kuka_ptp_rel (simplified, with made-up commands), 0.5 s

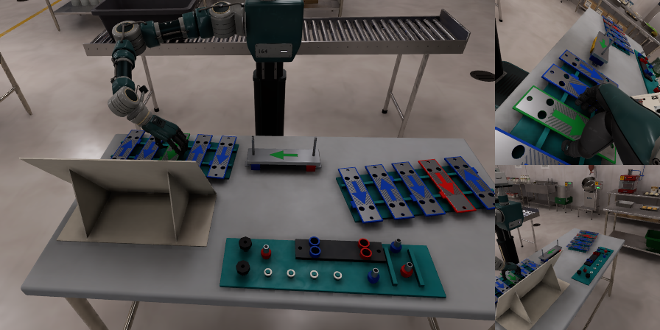R joints 70 77 -84 93 123 -73 -78, 424 -324 45, -12 0 -99, 7 100 -1, 66, tips 15 6 124, 21 88 126, 4 87 125, -12 89 122, -28 90 109. Torso joints 705. Base. Camera 1315 31 751, -75 -8 -66, -8 100 -4

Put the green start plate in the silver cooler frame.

PTP_REL {A1 -1.51, A2 -0.65, A3 -0.34, A4 -0.78, A5 -0.12, A6 1.44, A7 -1.16}
GRIP(65.2)
SET_thumb({thumb_x -0.1, thumb_y 2.1, thumb_z 0.5})
SET_middle({middle_x 0.0, middle_y -2.1, middle_z 0.1})
SET_ring({ring_x 0.0, ring_y -0.9, ring_z 0.0})
